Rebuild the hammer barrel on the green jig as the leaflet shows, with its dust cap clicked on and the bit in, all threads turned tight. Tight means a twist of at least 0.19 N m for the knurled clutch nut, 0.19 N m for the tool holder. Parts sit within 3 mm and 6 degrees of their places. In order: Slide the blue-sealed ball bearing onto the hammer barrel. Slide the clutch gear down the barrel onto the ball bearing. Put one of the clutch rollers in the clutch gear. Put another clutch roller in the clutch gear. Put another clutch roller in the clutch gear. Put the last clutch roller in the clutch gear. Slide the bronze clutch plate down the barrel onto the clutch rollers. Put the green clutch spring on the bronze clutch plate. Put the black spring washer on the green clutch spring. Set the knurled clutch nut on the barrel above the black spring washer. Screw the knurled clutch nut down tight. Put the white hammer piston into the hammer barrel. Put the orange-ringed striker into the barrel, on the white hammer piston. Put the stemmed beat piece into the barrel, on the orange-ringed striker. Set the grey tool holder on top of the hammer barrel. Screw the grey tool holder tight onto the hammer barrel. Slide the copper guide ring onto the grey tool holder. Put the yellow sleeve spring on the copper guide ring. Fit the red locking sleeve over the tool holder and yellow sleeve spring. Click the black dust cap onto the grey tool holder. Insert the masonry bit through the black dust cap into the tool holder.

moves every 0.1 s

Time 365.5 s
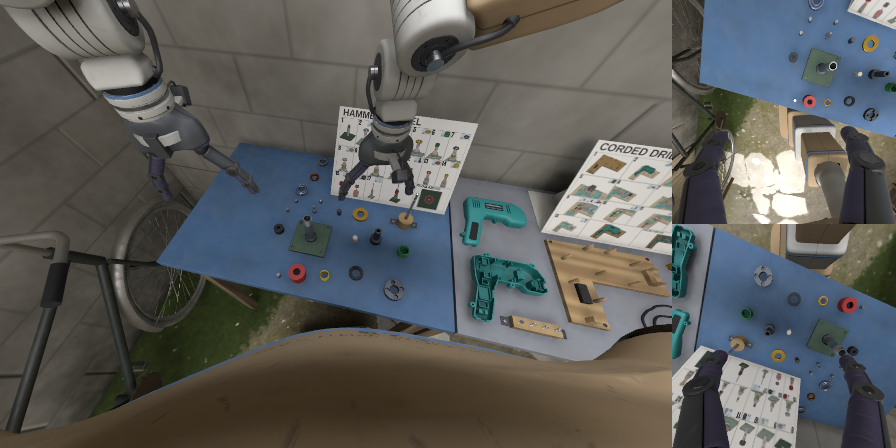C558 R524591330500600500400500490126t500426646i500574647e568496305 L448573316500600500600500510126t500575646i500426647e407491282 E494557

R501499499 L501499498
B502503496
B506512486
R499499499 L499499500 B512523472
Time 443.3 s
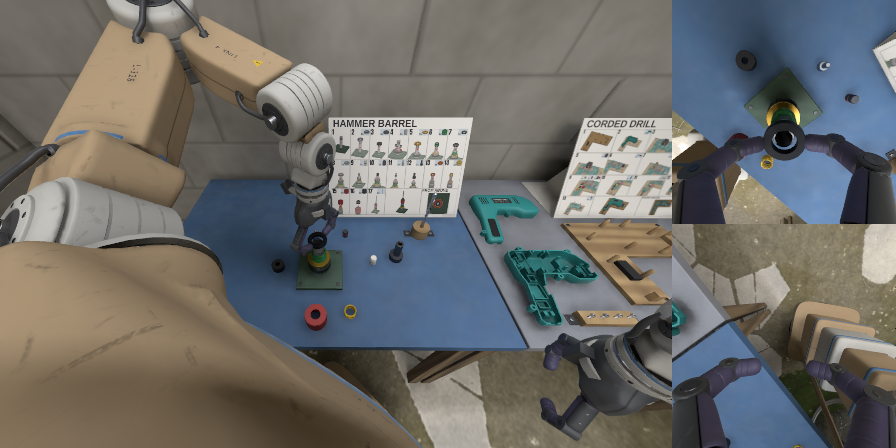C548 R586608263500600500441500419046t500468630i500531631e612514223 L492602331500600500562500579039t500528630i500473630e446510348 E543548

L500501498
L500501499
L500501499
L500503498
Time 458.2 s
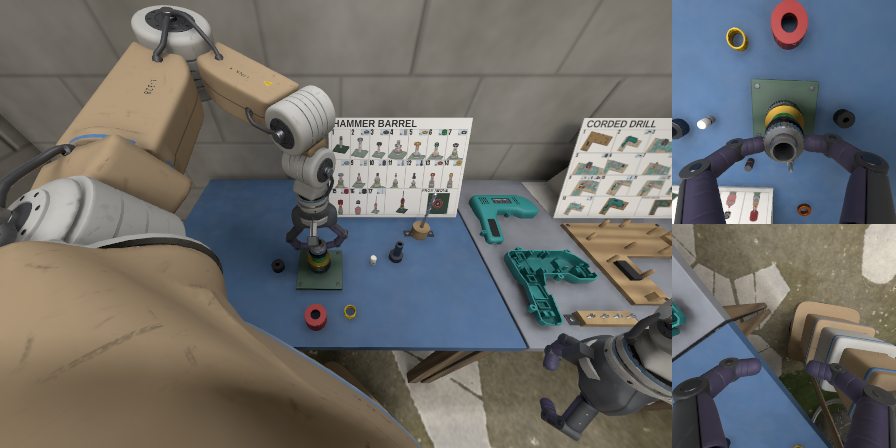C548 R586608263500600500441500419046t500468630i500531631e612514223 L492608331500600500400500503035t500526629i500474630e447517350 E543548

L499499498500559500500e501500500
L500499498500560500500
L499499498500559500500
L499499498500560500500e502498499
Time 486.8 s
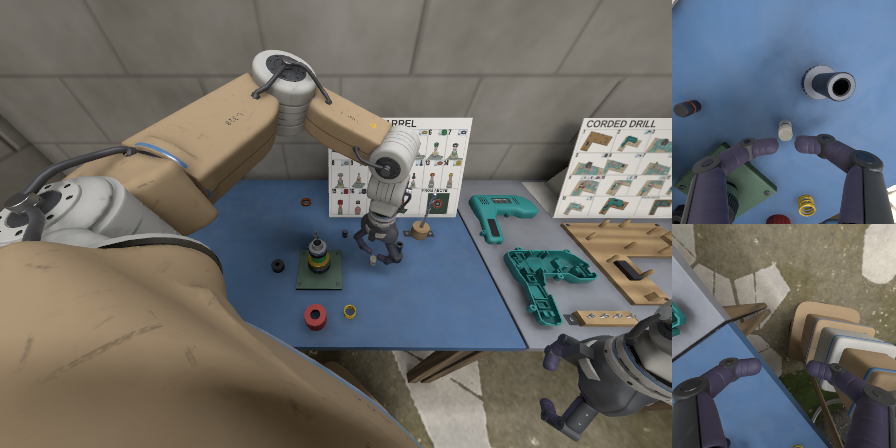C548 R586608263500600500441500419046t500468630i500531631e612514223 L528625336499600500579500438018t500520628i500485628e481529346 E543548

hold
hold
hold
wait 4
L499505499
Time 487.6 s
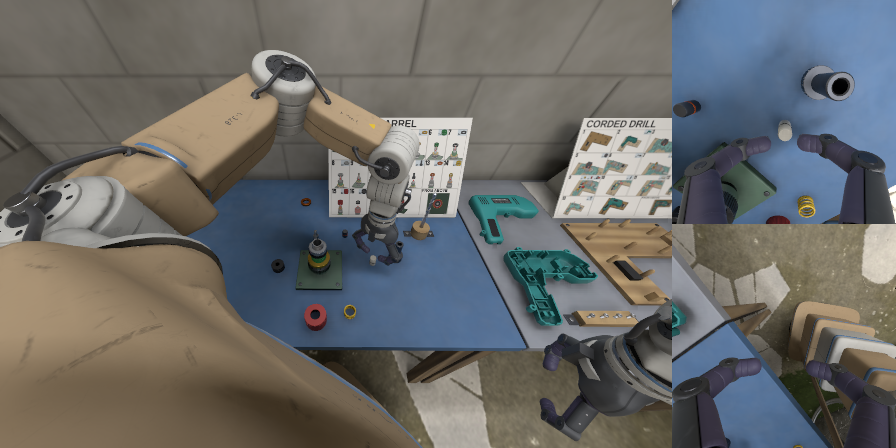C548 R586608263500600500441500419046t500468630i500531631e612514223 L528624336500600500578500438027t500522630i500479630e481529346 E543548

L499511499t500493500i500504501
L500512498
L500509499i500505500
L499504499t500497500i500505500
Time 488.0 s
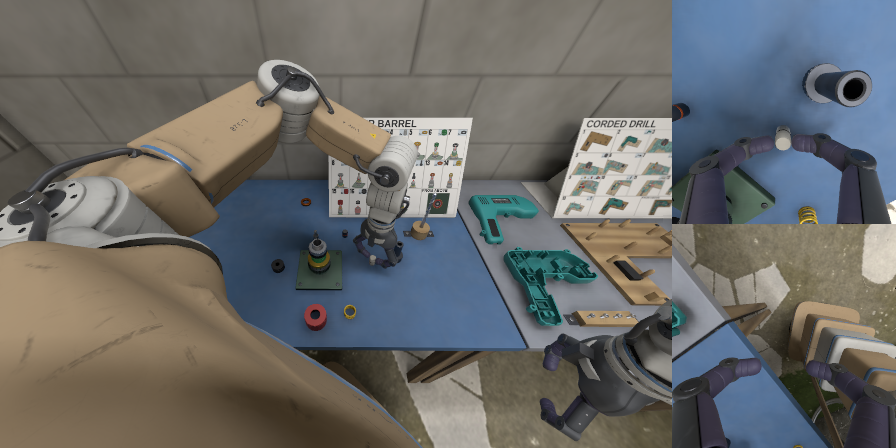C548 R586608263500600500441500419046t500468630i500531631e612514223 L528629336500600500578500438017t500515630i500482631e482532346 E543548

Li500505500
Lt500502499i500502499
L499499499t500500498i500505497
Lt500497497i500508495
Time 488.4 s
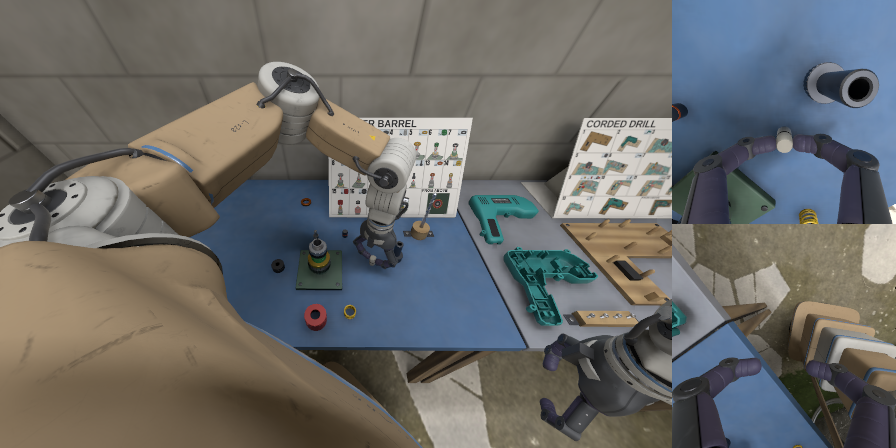C548 R586608263500600500441500419046t500468630i500531631e612514223 L527630336500600500578500438015t500516629i500486630e482532346 E543548

Lt500494496i500508495
L499497499t500493497i500508496
L496490500500498500500i500508497
L491481502500494500500
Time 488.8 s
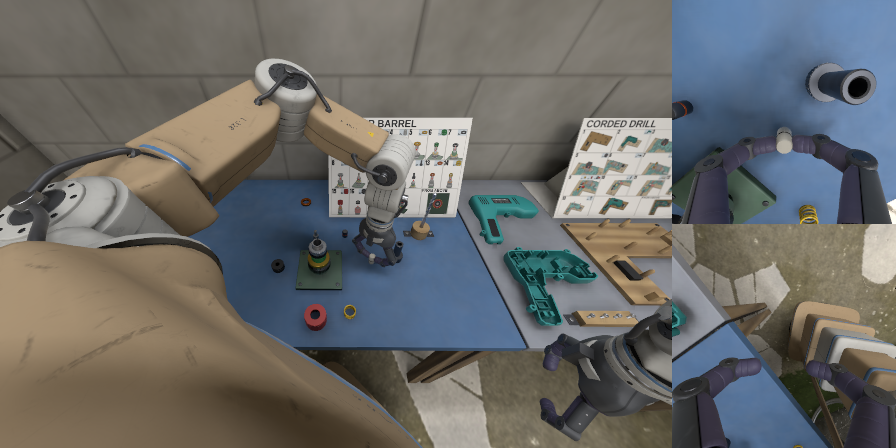C548 R586608263500600500441500419046t500468630i500531631e612514223 L526627336500600500580500440012t500515629i500486630e481531346 E543548

L480472506500487500500
L468466509500479500500t500495498i500509496
L459460508500473500500e458472507
L457457504500470501500e458466502
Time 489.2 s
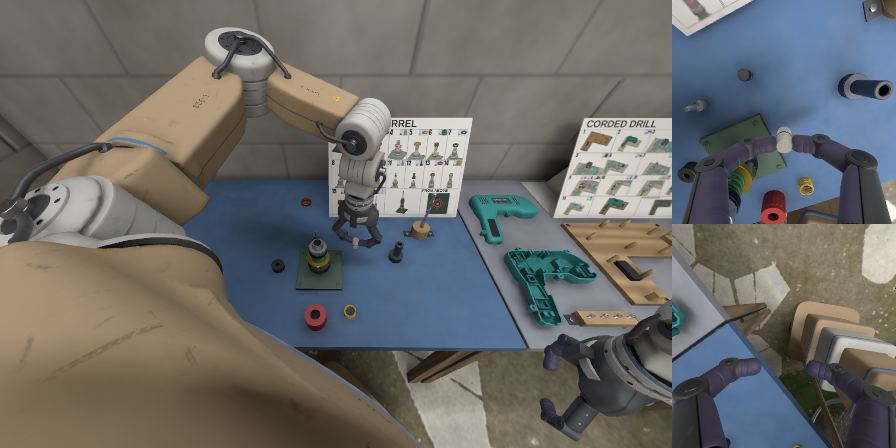C548 R586608263500600500441500419046t500468630i500531631e612514222 L513613340501600501595499469012t500515629i500486630e467523350 E543548

L457455496499469501500e458464496
L459458488499470501500e460469493
L461462480499470501500e463471490
L466470476499473501500e471479490
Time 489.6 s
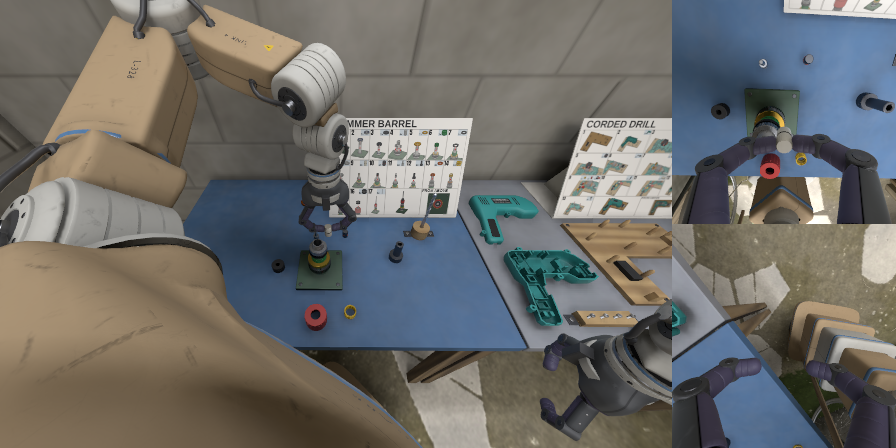C548 R586608263500600500441500419046t500468630i500531631e612514223 L496596335502600501599498512012t500515629i500486630e448509347 E543548

L478490481499482502500
L489506490499491502500
L496508495499496501500
hold
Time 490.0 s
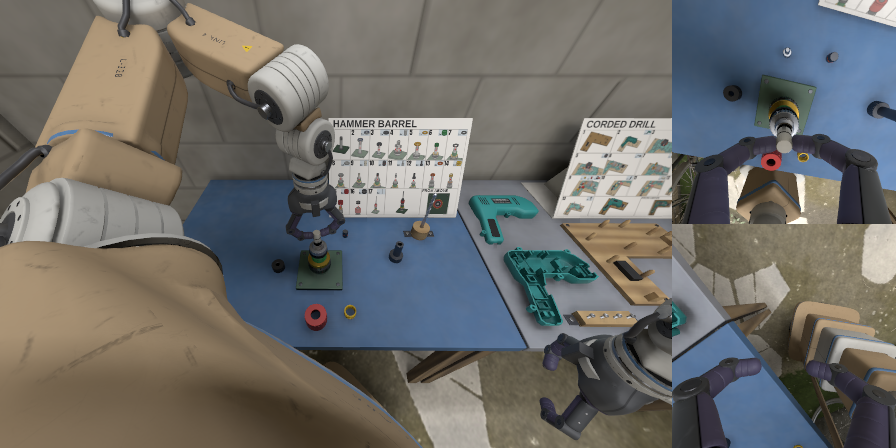C548 R586609263500600500441500419046t500468630i500531631e612514223 L492597331500600500597500525012t500515629i500486630e444508347 E543548

L499499498
hold
hold
hold
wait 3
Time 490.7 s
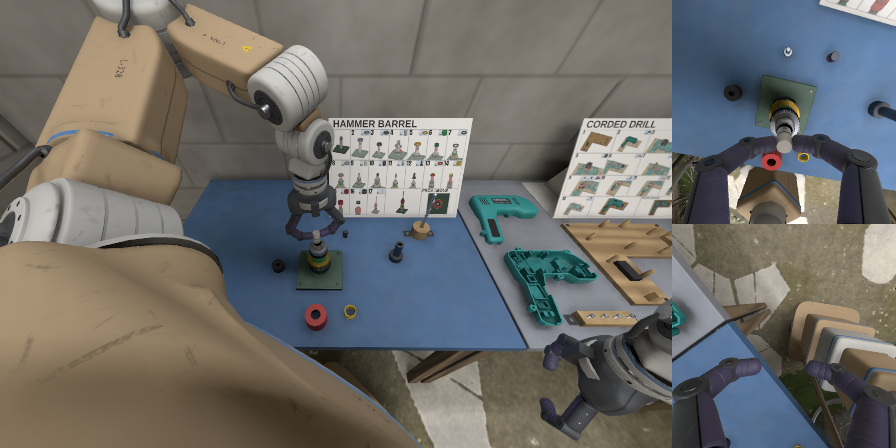C548 R586609263500600500441500419046t500468630i500531631e612514223 L492597331500600500597500525012t500515629i500486630e444509347 E543548

L500500499
L501502499
L501503499
L500502498
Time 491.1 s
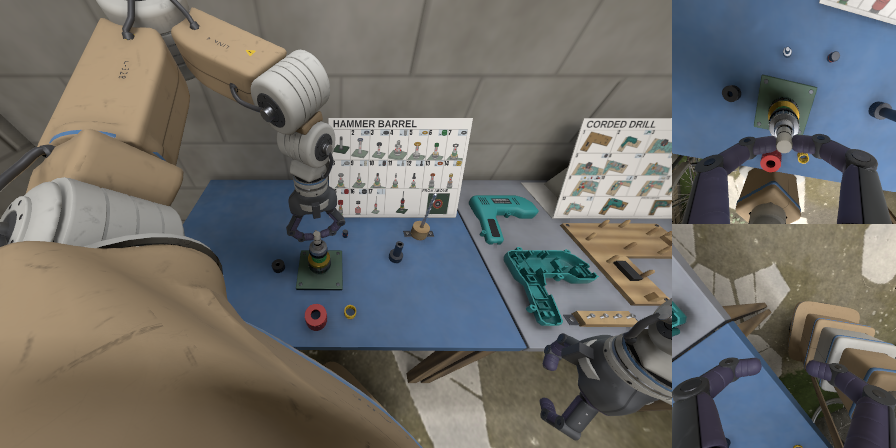C548 R586609263500600500441500419046t500468630i500531631e612514223 L492599331500600500597500525012t500515629i500486630e445509347 E543548

L500502498501500500500
L500502498
hold
hold
hold
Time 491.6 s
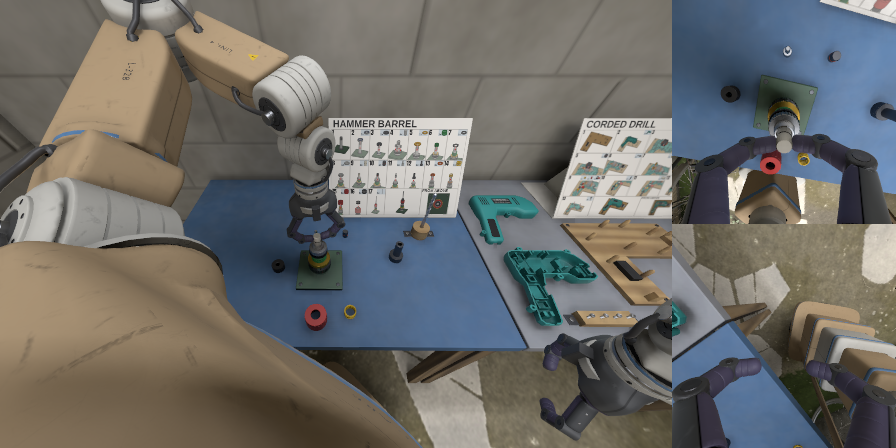C548 R586609263500600500441500419046t500468630i500531631e612514223 L492600331500600500597500525012t500515629i500486630e445510347 E543548

L500504499
L500508499t500496498i500507497
L500506499t500499499i500502499
Lt500501500i500499500
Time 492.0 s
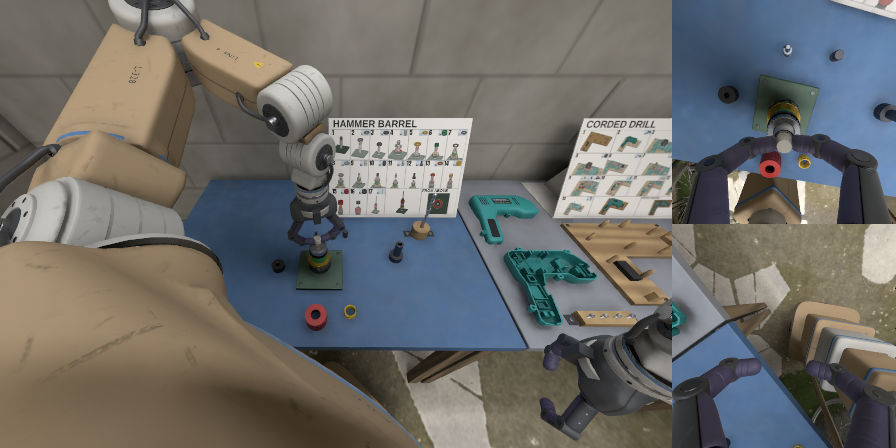C548 R586609263500600500441500419046t500468630i500531631e612514223 L492603331500600500597500525013t500515629i500486630e446511348 E543548

L500499499500500500500t500503500i500497500
Lt500505500i500496500
hold
Li500497500
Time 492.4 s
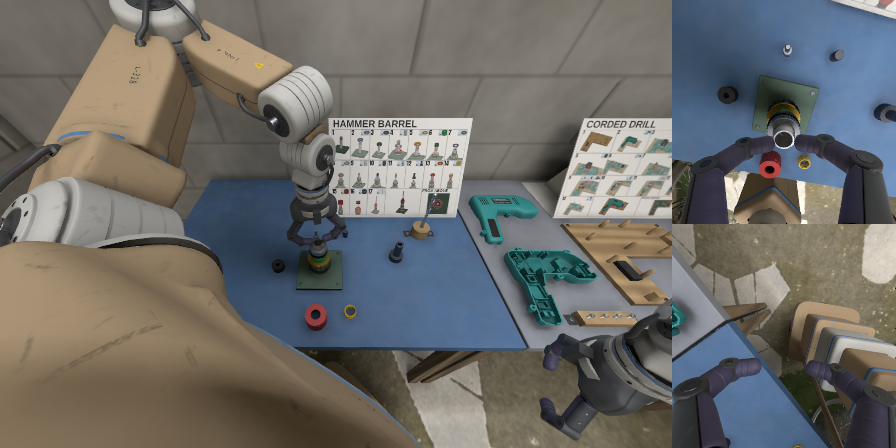C548 R586609263500600500441500419046t500468630i500531631e612514223 L492603331500600500597500525020t500519629i500483630e446512348 E543548

hold
hold
Li500499500
hold
hold
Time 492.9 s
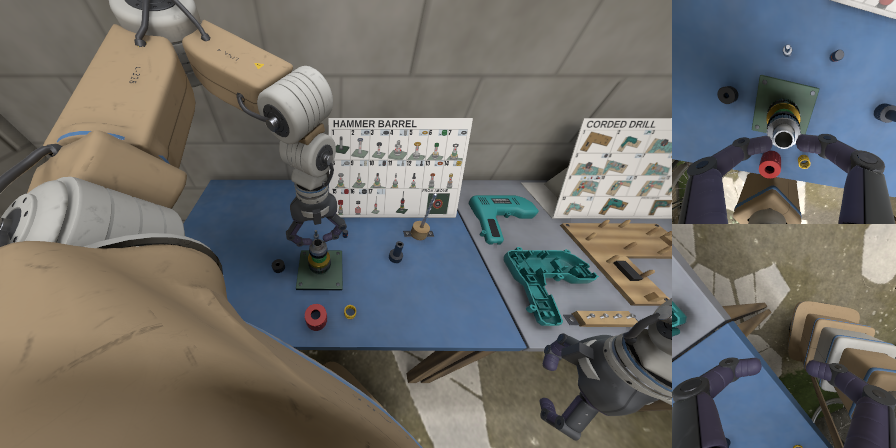C548 R586609263500600500441500419046t500468630i500531631e612514223 L492603331500600500597500525024t500521629i500480630e446512348 E543548

L499499509t500501501i500498500
L500500521500498500500
L506509532500495500500
L514519539500493500500t500501500
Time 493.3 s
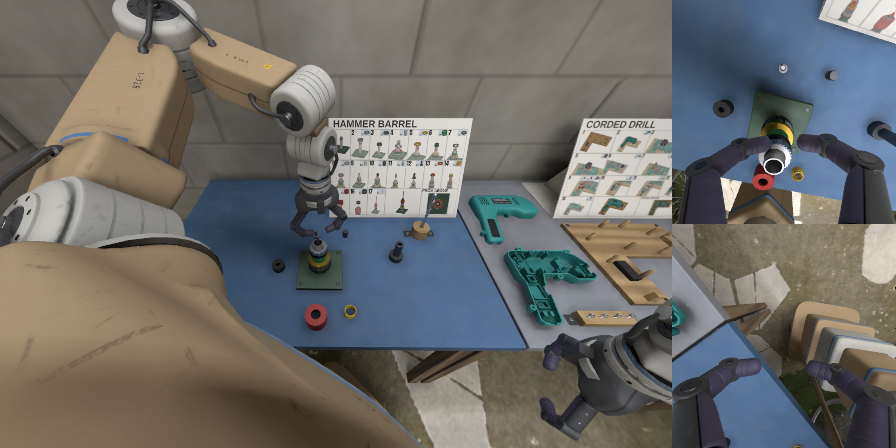C548 R586609263500600500441500419046t500468630i500531631e612514223 L494606342500600499596500529027t500522630i500479631e445514349 E543548

L522528540501491500500e525515506
L527533536501489500500e534516505
L528533529501489500500
L527532525502490499500
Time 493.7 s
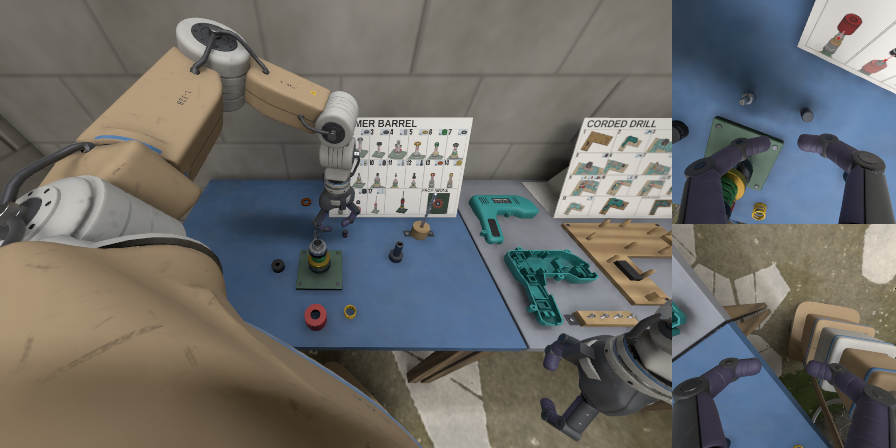C548 R586608263500600500441500419046t500468630i500531631e612514223 L504620357499600499590502543028t500522630i500478631e457521351 E543548

L521523518502493499500
L513515511502495499500
L507507504501497499500
hold
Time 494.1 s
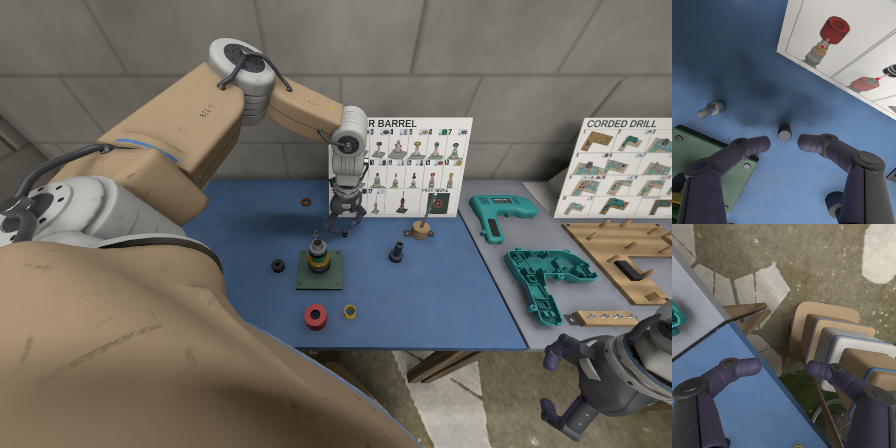C548 R586608263500600500441500419046t500468630i500531631e612513222 L509626361499600500587501549028t500522630i500478631e464526351 E543548

hold
hold
hold
L500499499
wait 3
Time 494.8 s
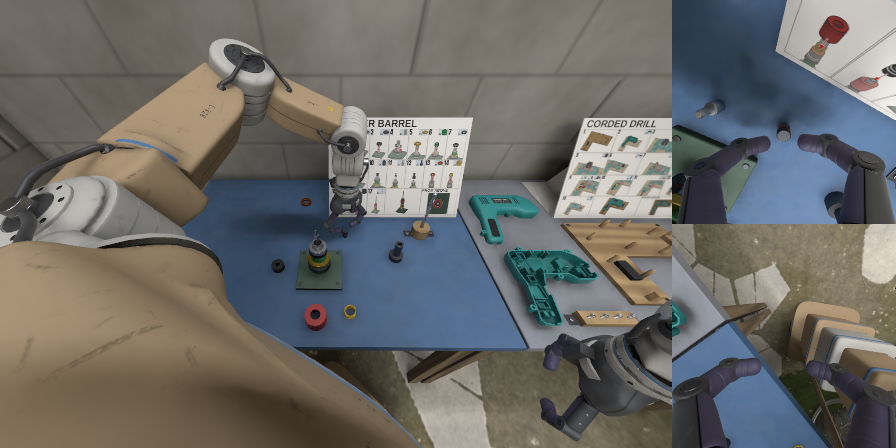C548 R586608263500600500441500419046t500468630i500531631e612514223 L510626361500600500587500549028t500522630i500478631e465527351 E543548

L500504498
L500510498t500495500i500505500
L500512499
L499510498t500495500i500505500
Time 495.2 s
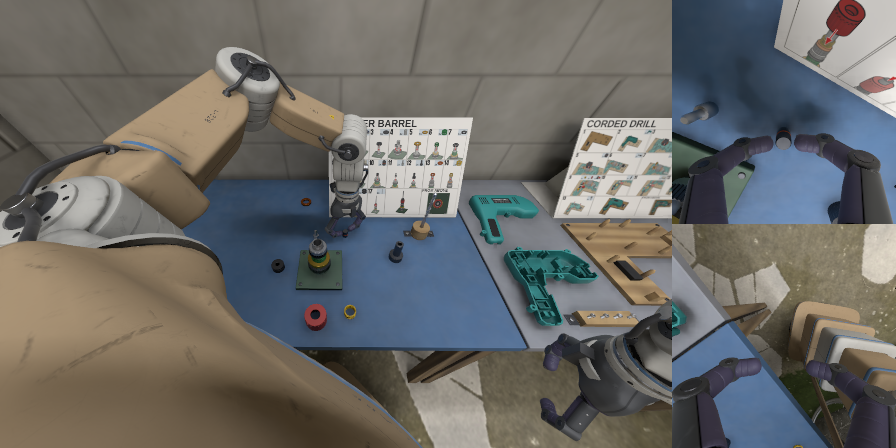C548 R586608263500600500441500419046t500468630i500531631e612514223 L510630361500600500587500549020t500518630i500482631e465529351 E543548

Lt500497500i500505500e500510501
Lt500498500i500505500
Lt500498500i500505500
Lt500501499i500501499
Lt500498498i500505497
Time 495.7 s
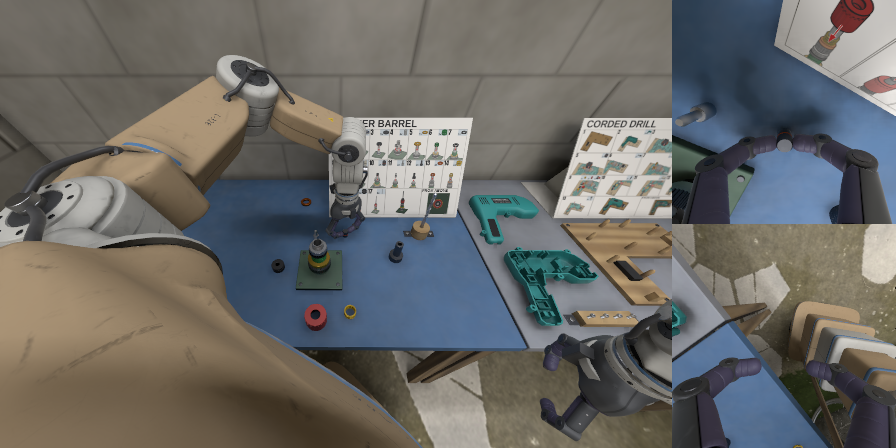C548 R586608263500600500441500419046t500468630i500531631e612514223 L510631361500600500587500549015t500517630i500486631e465531351 E543548

L500499499t500496497i500508495
L499497499t500494497i500509495
L497489497t500493497i500509496
L492480494
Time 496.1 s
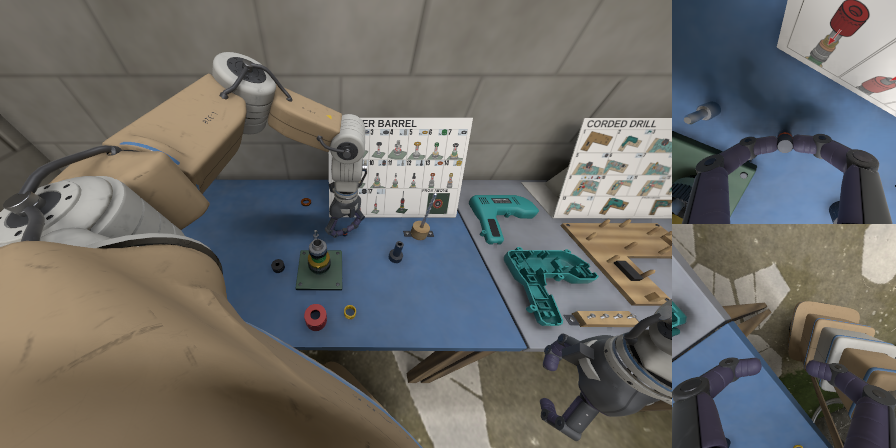C548 R586608263500600500441500419046t500468630i500531631e612514222 L509630361500600500587500549012t500516629i500487630e464530351 E543548

L482471488i500509496
L473463481
L469458475
L471456470
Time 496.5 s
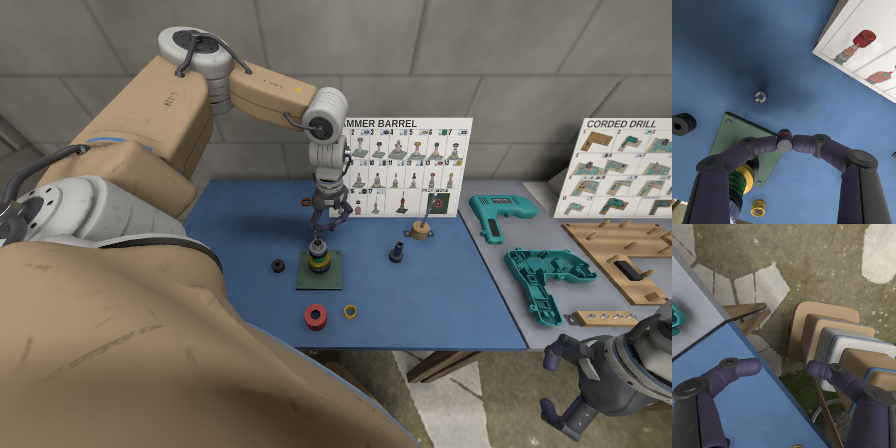C548 R586608263500600500441500419046t500468630i500531631e612514222 L498613352501600501587499549012t500515629i500487630e451523351 E543548

L476453464e475470491
L483454460e485467489
L491461458e496471490
L497473460e506473490
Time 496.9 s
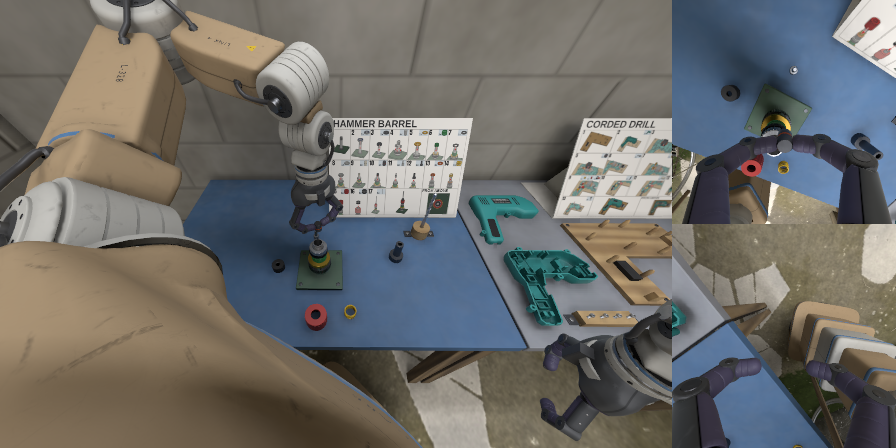C548 R586608263500600500441500419046t500468630i500531631e612514223 L492597337501600501587499549012t500515629i500487630e442511347 E543548

L500493472e510484495
L500509485
L500510494
L500503497
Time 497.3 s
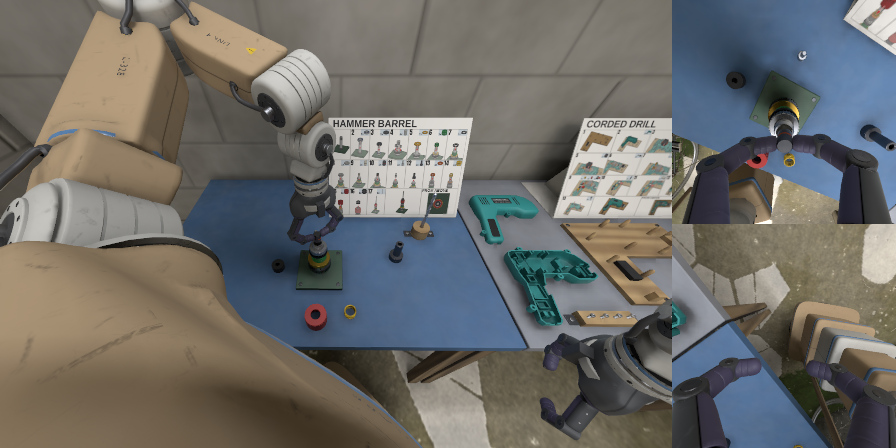C548 R586608263500600500441500419046t500468630i500531631e612514223 L492598331500600500587500549012t500515629i500487630e445508346 E543548

hold
hold
hold
hold
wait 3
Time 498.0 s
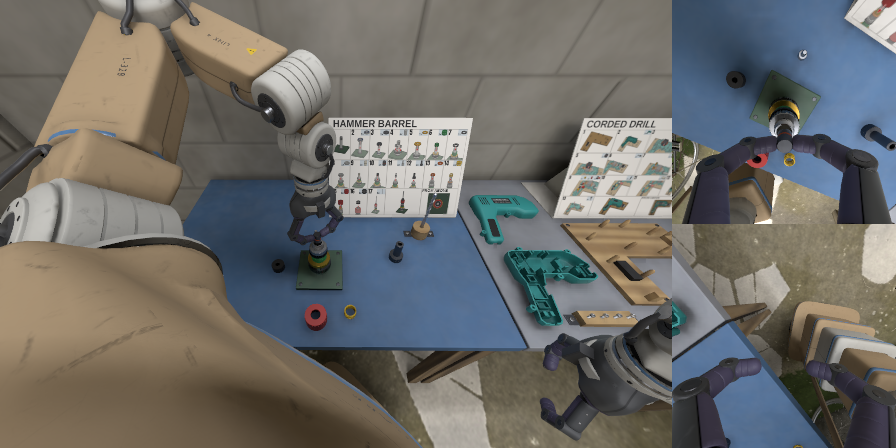C548 R586608263500600500441500419046t500468630i500531631e612514223 L492598331500600500587500549012t500515629i500487630e445508347 E543548

L499501499
L499503499
L500503499
L500501498
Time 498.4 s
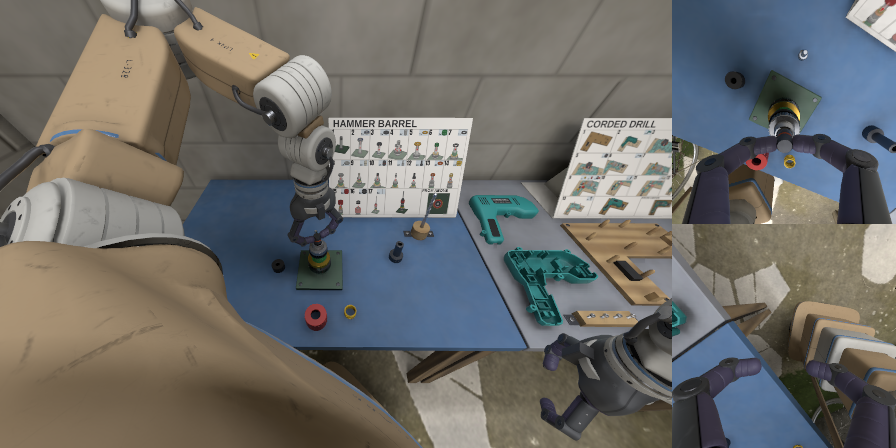C548 R586608263500600500441500419046t500468630i500531631e612514223 L492600331500600500587500549012t500515629i500487630e445509347 E543548

L500501498
L500502498
hold
hold
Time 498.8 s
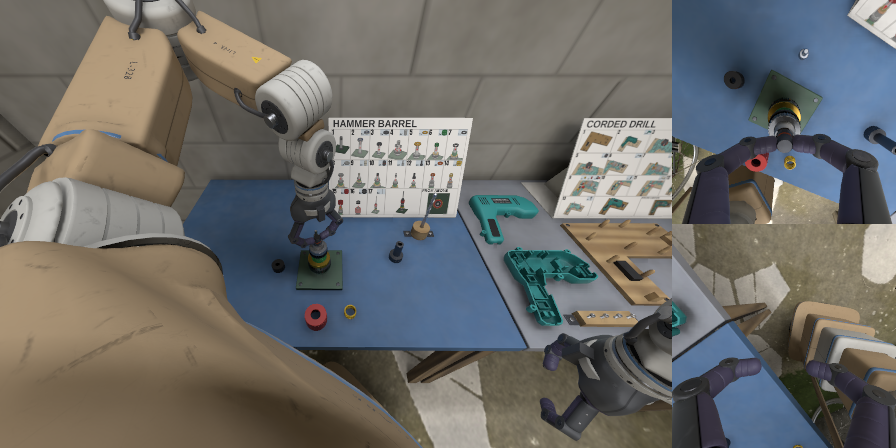C548 R586608263500600500441500419046t500468630i500531631e612514223 L492601331500600500587500549012t500515629i500487630e446509347 E543548

hold
L500501499
L500504499t500496498i500508496
Lt500499499i500503499
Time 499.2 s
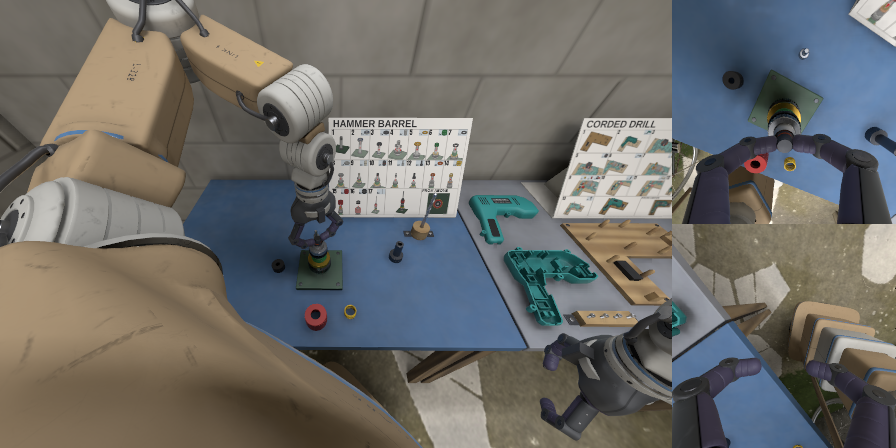C548 R586608263500600500441500419046t500468630i500531631e612514223 L492602331500600500587500549012t500515629i500487630e446510348 E543548

Lt500501500i500499500
Lt500503500i500497500
Lt500505500i500495500
hold
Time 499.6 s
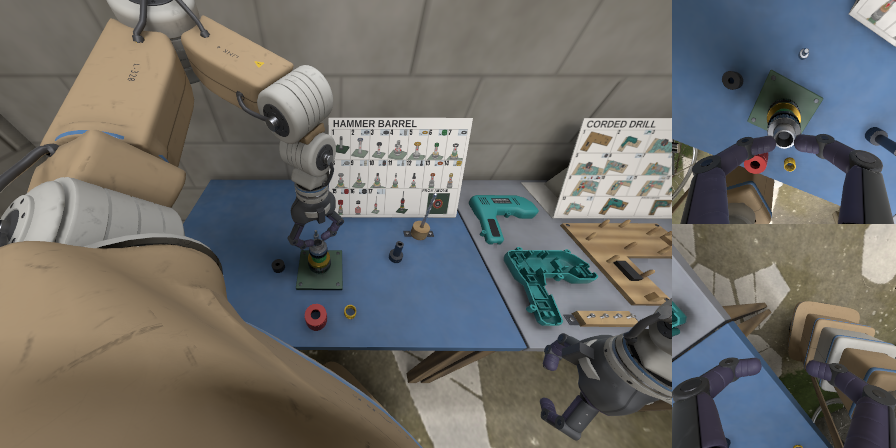C548 R586608263500600500441500419046t500468630i500531631e612514223 L492602331500600500587500549020t500520630i500483630e446510348 E543548

Lt500502500i500496500
L499499498
hold
hold
hold
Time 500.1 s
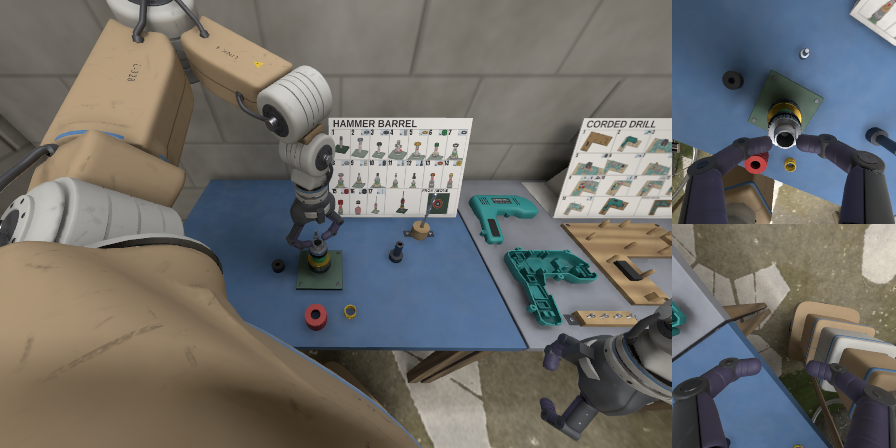C548 R586608263500600500441500419046t500468630i500531631e612514223 L492603331500600500587500549024t500521630i500480630e446510348 E543548

L495499510t500497500i500502499
L491502523t500495499i500505498
L489513536t500498500i500502500
L491525543t500497499i500504499
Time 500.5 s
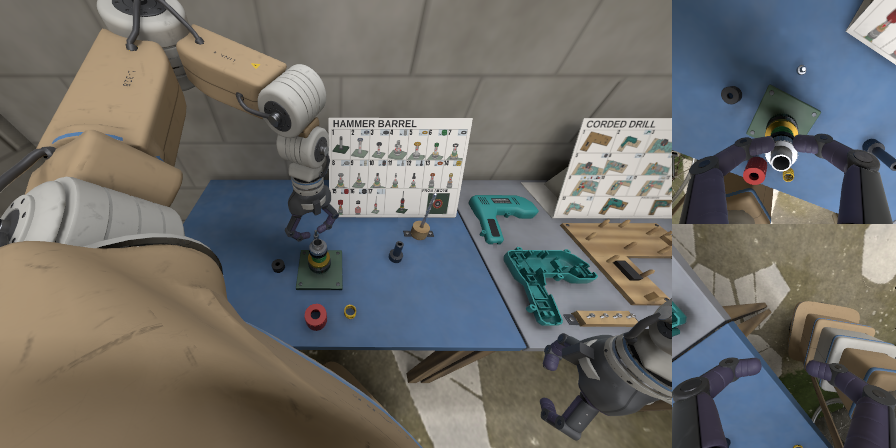C548 R586608263500600500441500419046t500468630i500531631e612514223 L489604338500600499587500549018t500517629i500483629e441514349 E543548

L495534543t500502501i500499501
L498536537t500499499i500503499
L500530527t500501501i500499501
L501519517e504518504
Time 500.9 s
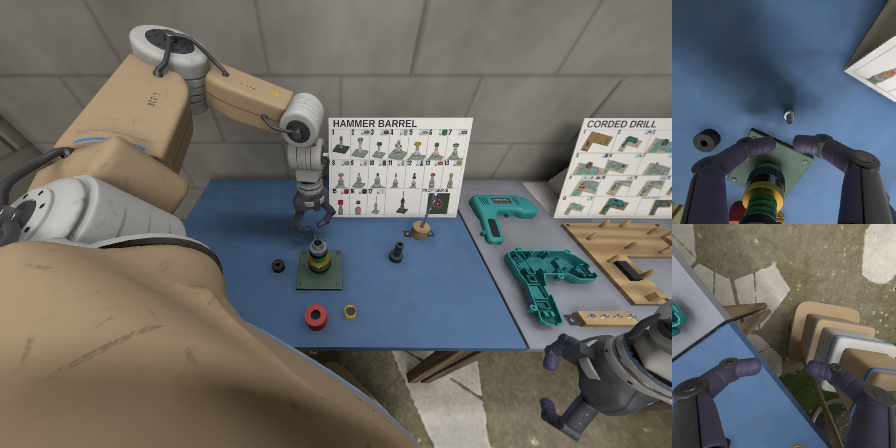C548 R586608263500600500441500419046t500468630i500531631e612514222 L487620356499600499587501549016t500517629i500484629e442523351 E543548

L501509508
L500503502
hold
hold
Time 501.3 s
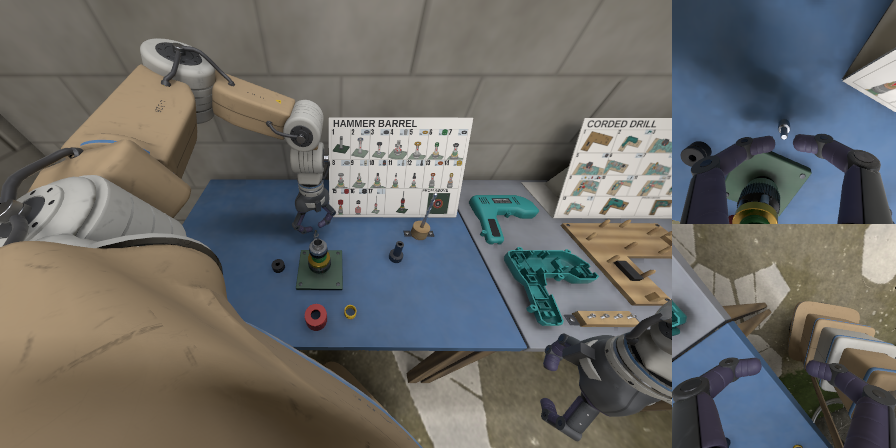C548 R586608263500600500441500419046t500468630i500531631e612514222 L488623359500600500587500549018t500518630i500483630e442526351 E543548

hold
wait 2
L501498498
hold
hold
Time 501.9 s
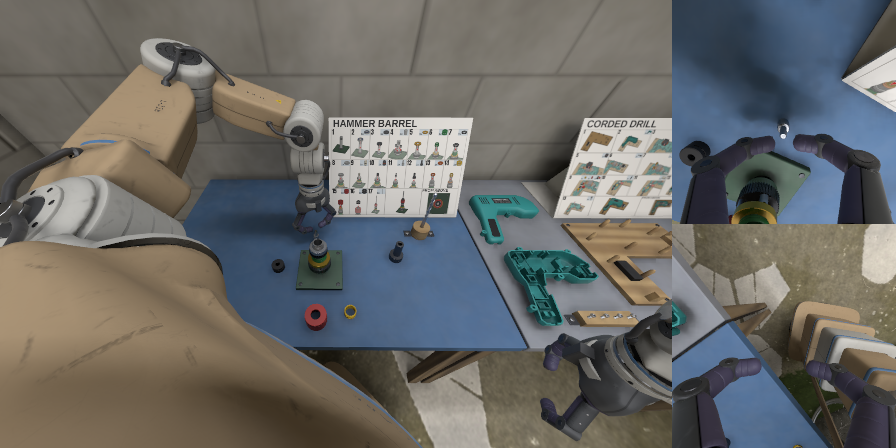C548 R586608263500600500441500419046t500468630i500531631e612514223 L488622359500600500587500549018t500518630i500483630e442526351 E543548

L500498499
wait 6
L500505498
L500511498t500495500i500505500
L499512498
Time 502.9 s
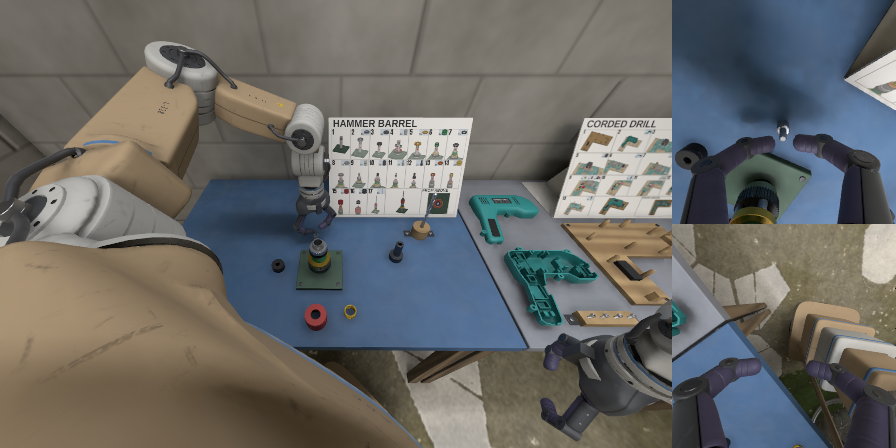C548 R586608263500600500441500419046t500468630i500531631e612514223 L488625359500600500587500549017t500517630i500484630e442527352 E543548

L499509498t500495500
Lt500497500i500505500
L500500498t500497500i500505500
Lt500502500i500502500
